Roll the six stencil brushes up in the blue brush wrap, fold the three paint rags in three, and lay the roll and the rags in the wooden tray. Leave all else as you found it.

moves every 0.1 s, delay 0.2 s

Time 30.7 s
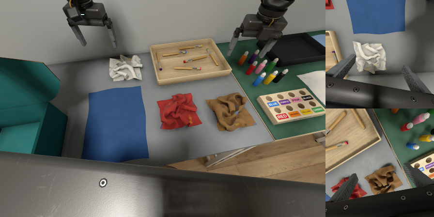C559 R578583360500600500599500490110e604500305 L440578369500600500401500510110e404496319 E505559

hold
E510497
E534491
E567483
E599475
E618470
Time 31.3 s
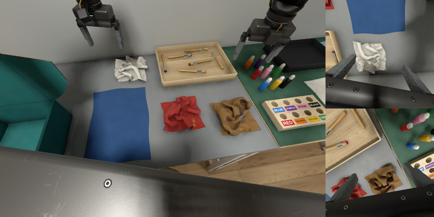C557 R591583350500600500598500479110e611501292 L456578374500600500402500522110e414496329 E512557

E620469
E604473
E572481
hold
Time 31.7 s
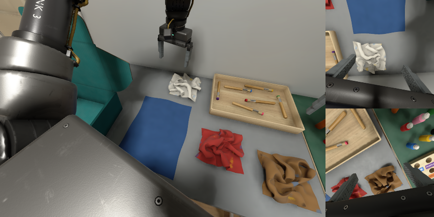C550 R636586290500600500576500435110e625503230 L528581375500600500424500565110e469498355 E540550

hold
hold
hold
hold
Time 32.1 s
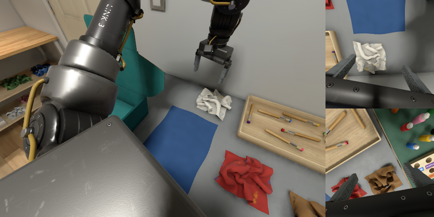C548 R642586271500600500566500425110e624504212 L547581370500600500434500575110e487499358 E548548

hold
L500498500
L500492499501500499500
L499483498502500499500
L498474496503500498500
L498467495504500498500
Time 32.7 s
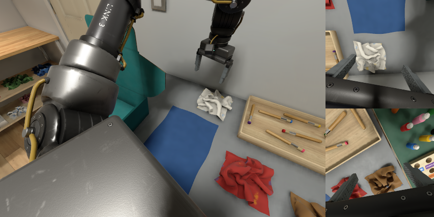C548 R642586271500600500566500425110e624504212 L547578369501600501434500575110e486497357 E548548

L498459495505500497500
L498454494506500497500e488473481
L496453493506500496500e485467474
L493453491507500496500e482467473
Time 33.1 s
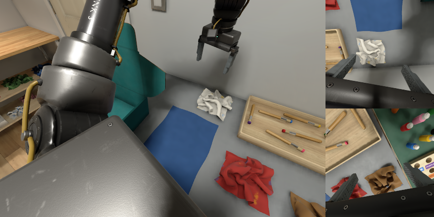C548 R642586271500600500566500425110e624504212 L546563367505600508434497575110e481489352 E548548

L489453489508500496500e477472476
L485455488508500496500e474477480
L483457488508500495500e472479480
L483457488508500495500
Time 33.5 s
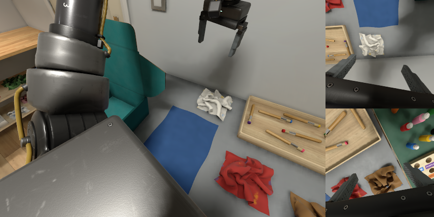C547 R642586271500600500566500425110e624504212 L542544363511598518434493574110e473477342 E548548

L483459488507500496500
L485463489506500496500
L487468490506500497500
L489472492506500497500e484486478
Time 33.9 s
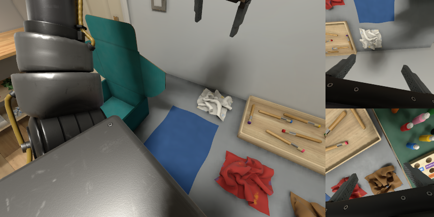C547 R642586271500600500566500425110e624504212 L536528359517594528433491574110e462471335 E548548

L491476493505500498500e485486475
L492479494504500498500e487489479
L494484495503500498500e491494486
L496488497
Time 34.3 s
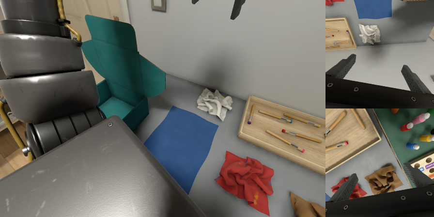C547 R642586271500600500566500425110e624504212 L532518356521592534433488573110e456466326 E548548

L497494499
hold
hold
hold
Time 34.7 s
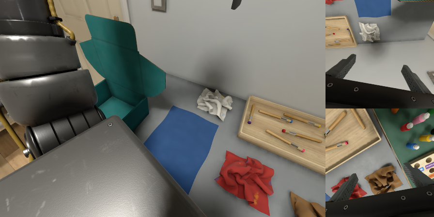C547 R642586271500600500566500425110e624504212 L530514355522591536432487573110e454465324 E548548

B500500503
B500500513
L500500500 B500500528
L498500501 B500500543
R498499502 B500500555
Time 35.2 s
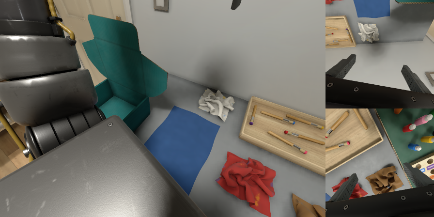C547 R642586271500600500566500425110e624504212 L530514355521591536432487573110e454465324 E548548

R498499502 B500500564
B500500569
R500500501 L499500500501499500500 B500500573
R500500500 B500500574
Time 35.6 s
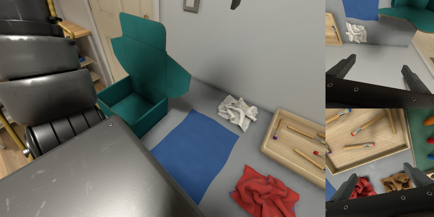C548 R642586271500600500566500425110e624504212 L530515355522591536432488573110e454465324 E548548

B500500570
B500500564
B500500556
L501499498 B500500545
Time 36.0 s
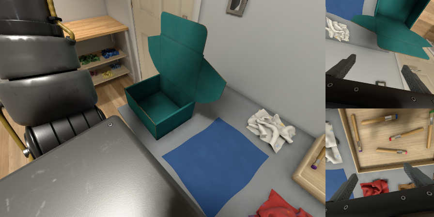C548 R642586271500600500566500425110e624504212 L530515355521591537432487572110e454465324 E548548

B500500530
R501500498 B500500515
R501500497 L503500499500501500500
hold
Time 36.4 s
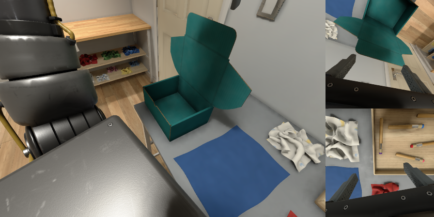C548 R642586271500600500566500425110e624504212 L530515355521591537432487572110e454465323 E548548

hold
hold
hold
E497501
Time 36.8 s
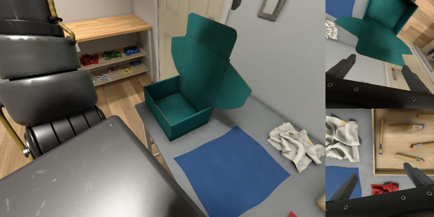C547 R642586271500600500566500425110e624504212 L530515355522591536432487573110e454465324 E548548

E481502
E453505
E419509
E388513
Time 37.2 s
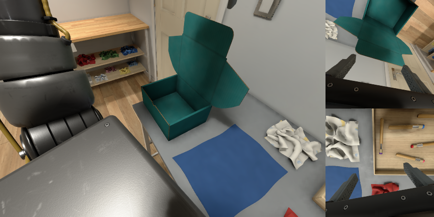C548 R639586280500600500571500430110e625504221 L522514357519591538428487568110e448465321 E544548

E367515
E357516
E360516
E377514
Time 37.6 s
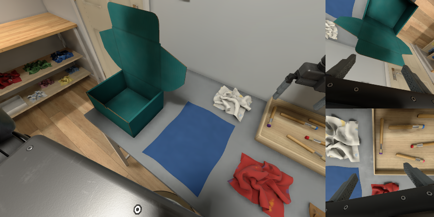C551 R596585344500600500597500475110e613503286 L456513353498591542404487523110e410464285 E514552

E405511
E441507
hold
hold
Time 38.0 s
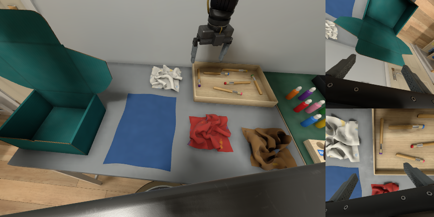C554 R537584377500600500598500520110e578502331 L407512322479591537403487478110e396463241 E488555

hold
hold
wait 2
R501505505500502500460
R502510511500505500460
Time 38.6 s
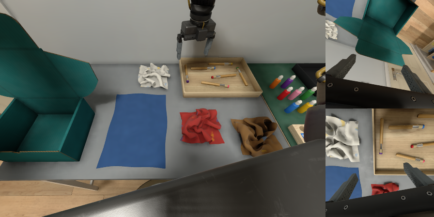C555 R531584378500600500597500523110e574502334 L404512319478591536404487474110e395463237 E486555

R502517518500507500460
R502520523500508500460
R503525527500510500460
R503527528500511500460
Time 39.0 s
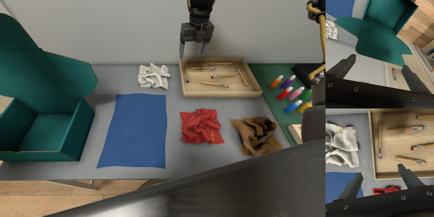C555 R532590384500600500599500515070e571507338 L404512319478591536404487474110e395463237 E486555

R503528526501511500470
R503528522501509500500
R502527514501506500500
R501527507
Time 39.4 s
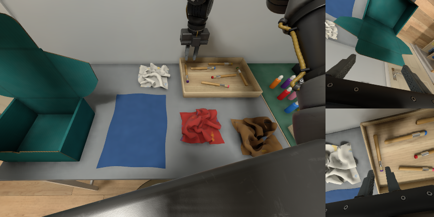C555 R533600395500600500600500501025e565517342 L404512319478591536404487474110e396463237 E486555

R500523502
R500520501500500500500
R500515500
R500512500
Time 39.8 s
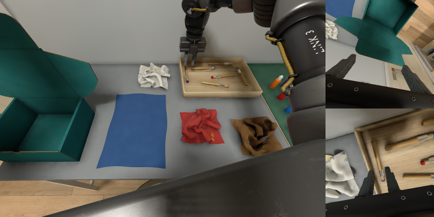C555 R533610397500600500600500498025e564524344 L404512319478591536404487474110e395463237 E486555

hold
R500502500
hold
hold
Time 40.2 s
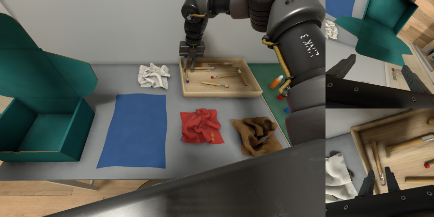C555 R533613397500600500600500498025e564526345 L404512319478591536404487474110e395463237 E486555

R500506500
R500513500
R500517500e502515503
R500517500e501519504
R500515500
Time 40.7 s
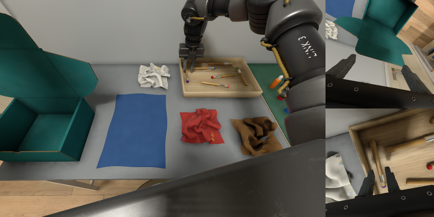C555 R533618397500600500600500498025e564529346 L404512319478591536404487474110e395463237 E486555

R500513500
R500509499
R500507499
R500504500
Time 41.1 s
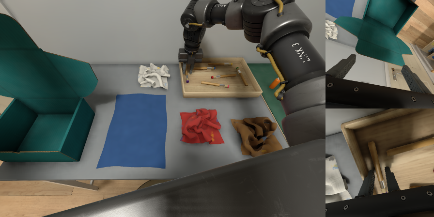C555 R533623397500600500600500498025e564534346 L404513319478591536404487474110e395463237 E486555

hold
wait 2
R500500499500500500496
hold
hold
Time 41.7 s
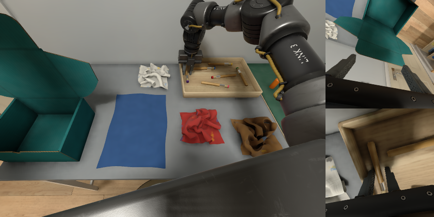C555 R533624397500600500600500498025e564535347 L404513319478591536404487474110e395463237 E486555

hold
R500500500500500500496
hold
R500500500500500500496
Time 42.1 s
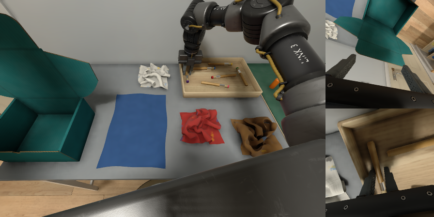C555 R533624396500600500600500498017e564535347 L404513319478591536404487474110e395463237 E486555

hold
R500500500500500500496
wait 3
R500491500
R500482499
R500471499
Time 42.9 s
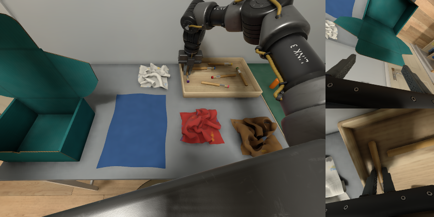C555 R533624396500600500600500498014e564534346 L404513319478591536404487474110e395463237 E486555

R500464497
R497460493500498500500
R493462487500494500500
R486474478500489499500e505476493
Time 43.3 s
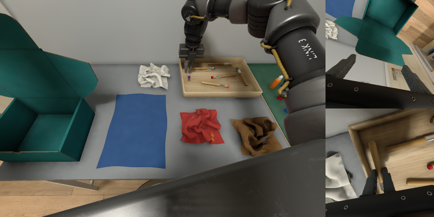C555 R533612396500600500600500499014e566526345 L404513319478591536404487474110e395463237 E486555

R480489470500484500500e505483495
R477498465499482500500
R476500464499482500500
R476500464499481500500
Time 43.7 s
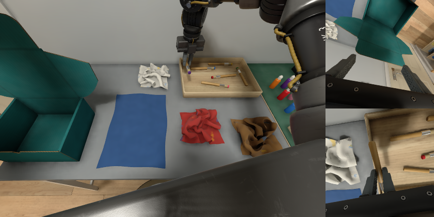C555 R527603386500600501599500516014e568519343 L404512319478591536404487474110e396463237 E486555

R477500464500481500500
R476500464500481500500
R476500464499482500500
R476500464499482500500e489493498
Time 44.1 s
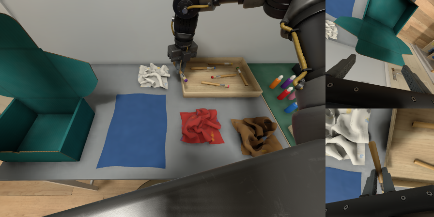C555 R517603372500600501591499540014e567517342 L404512319478591536404487474110e396463237 E486555

R476500465499482501500
R476500464500481501500
R477500464500482500500
R477500464500482500500
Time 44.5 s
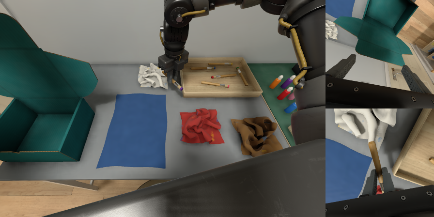C555 R507603358500600500578500562014e563514341 L404512319478591536404487474110e396463237 E486555

R476500465499482500500
R476500464499481500500
R476500464499481500500e474493495
R477499465500482500500
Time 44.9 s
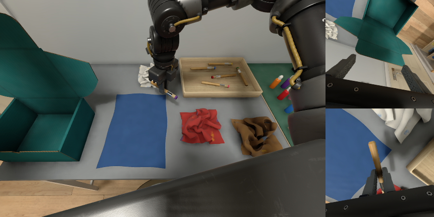C555 R498603344500600500560500580014e554513341 L404512319478591536404487474110e396463237 E486555

R477499465500482500500
R476500464500481500500
R476500464500481500500
R476500465500482500500
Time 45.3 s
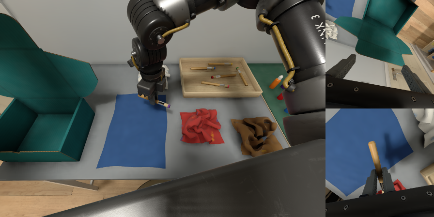C555 R488604329500600500537500593014e543511338 L404512319478591536404487474110e395463237 E486555

R478500467499483500500
R479503468499485500500
R480507469500487500500
R482514473500491501500e472507491
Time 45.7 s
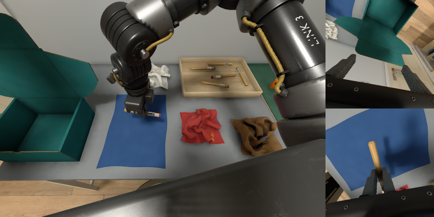C555 R479604316500600500513500599014e531510334 L404512319478591536404487474110e396463237 E486555

R486521479e475512493
R491526486
R495526492
R498524497500500500500
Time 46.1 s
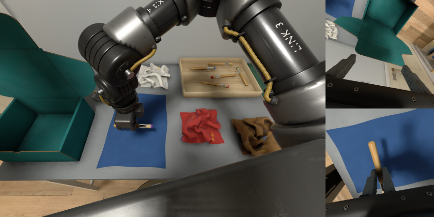C555 R472610306500600500503500600014e520515332 L404512319478591536404487474110e396463237 E486555

R499522499
R500519500
R500516500
R500512500
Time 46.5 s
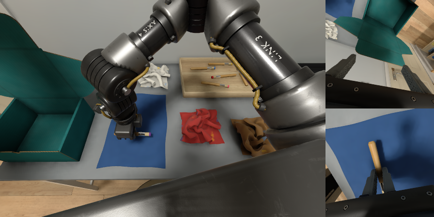C555 R471620304500600500503500600014e517522333 L404512319478591536404487474110e396463237 E486555

R501509500
hold
R500502500
hold
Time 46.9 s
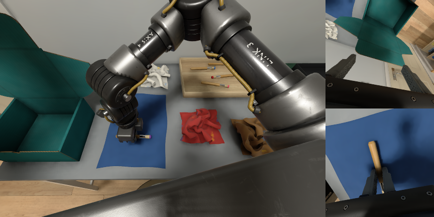C555 R471624304500600500503500600014e516526333 L404512319478591536404487474110e396463237 E486555

hold
hold
R500499500500500500512
hold
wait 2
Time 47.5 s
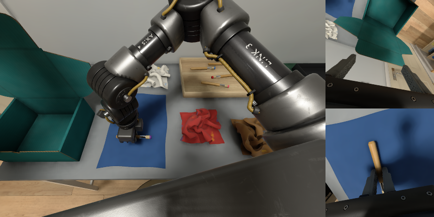C555 R471625304500600500503500600022e516525333 L404512319478591536404487474110e396463237 E486555

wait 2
R500492500
R500483500
R500473500
R502467501
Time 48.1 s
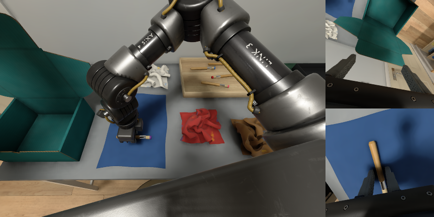C555 R471623304500600500503500600026e517523333 L404512319478591536404487474110e396463237 E486555

R508465506e518472499
R516467514e527472502
R527476523e536479507
R533485529
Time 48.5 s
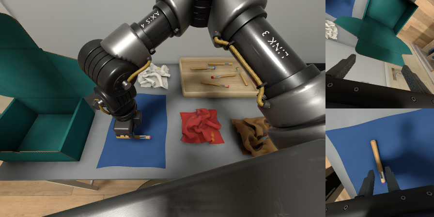C555 R473610306500600500503500600026e524513333 L404512319478591536404487474110e396463237 E486555

R538492531
R539495531500501500500
R540498530500503500500
R540500530500503500500
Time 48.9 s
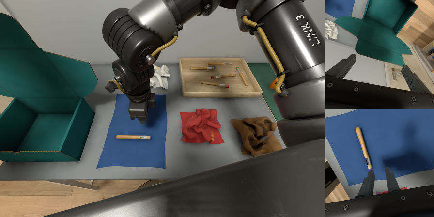C555 R486604317500600500503500600026e542509337 L404512319478591536404487474110e395463237 E486555

R540501530500503499500e544500505
R540501530500503499500e543499502
R540500529500503500500
R540500529500503500500
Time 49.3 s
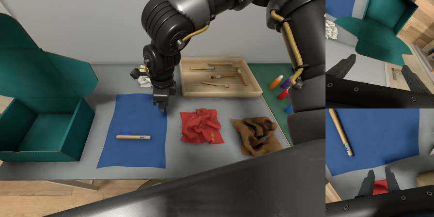C555 R502604329500600500507500600026e560510339 L404512319478591536404487474110e395463237 E486555

R540500529500503500500
R540500529501503499500
R540501529501503499500
R540501529500503500500e535501492
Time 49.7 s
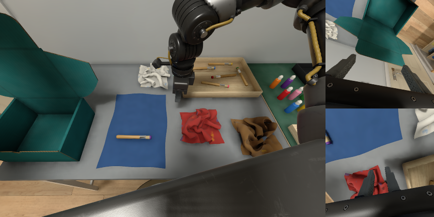C555 R519604341500600499511501599026e578512339 L404512319478591536404487474110e395463237 E486555

R540500529500503500500e534501491
R541500530500503500500
R540501529500503499500
R540501529501504499500
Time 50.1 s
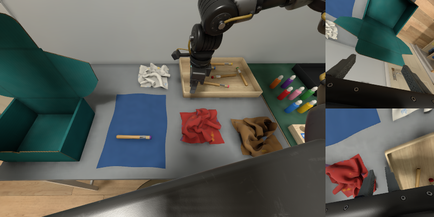C555 R535604352500600500515500599026e591513336 L404512319478591536404487474110e395463237 E486555

R539500529501503500500
R539500528500503500500
R537500526500503500500e514502494
R533501524
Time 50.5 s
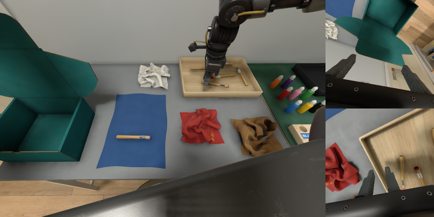C555 R551604364500600500519500598026e601516332 L404512319478591536404487474110e395463237 E486555

R527504521501502499500
R522509516501502499500
R514515510
R507518505
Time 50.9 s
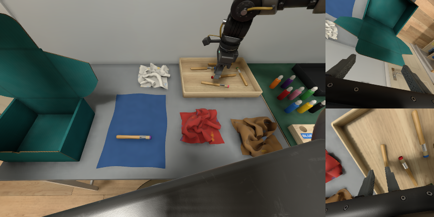C555 R564606373500600500523500597026e604518331 L404512319478591536404487474110e395463237 E486555

R502517501
R500513501
R499507500
hold
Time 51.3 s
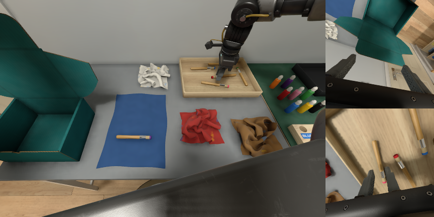C555 R567612375500600500523500597026e605522332 L404512319478591536404487474110e395463237 E486555

hold
hold
R500506500
R500513500
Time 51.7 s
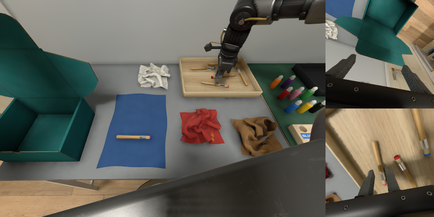C555 R566613375500600500523500597026e605522333 L404512319478591536404487474110e395463237 E486555

R500517500
R500517500
R500515500
R500513499
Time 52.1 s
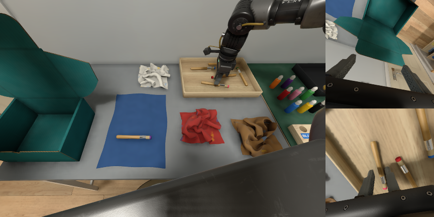C555 R566619375500600500523500597026e605526334 L404512319478591536404487474110e395463237 E486555

R500509500
R500507500e502509501
R500504500
hold
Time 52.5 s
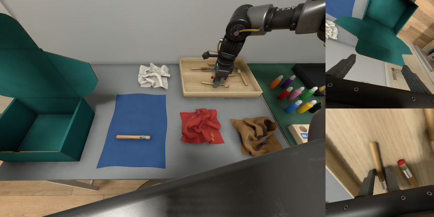C555 R566623375500600500523500597026e605529335 L404512319478591536404487474110e395463237 E486555

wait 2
R500500499500500500496
hold
R500500500
R500500500500500500496
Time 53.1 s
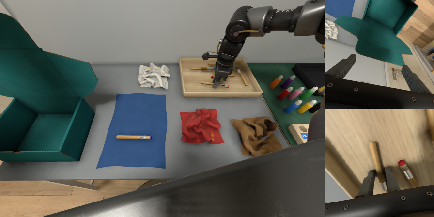C555 R566624375500600500523500597023e605530335 L404512319478591536404487474110e395463237 E486555

hold
R500500500500500500496
hold
R500500500500500500496
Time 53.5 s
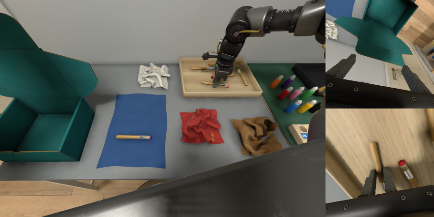C555 R566624375500600500523500597014e605530335 L404512319478591536404487474110e395463237 E486555

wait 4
R500491499
R500482498
R500472497
R499467496
